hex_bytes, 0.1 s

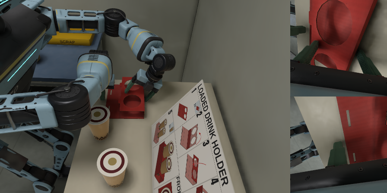R -167 681 658, -4 100 -1, 100 4 2, 0. L -11 664 663, -50 87 -1, 87 50 2, 94. Base. Camera 702, 3 71 70, 100 -4 0

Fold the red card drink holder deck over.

800800800800800800FFE80080080080080080024A800800800
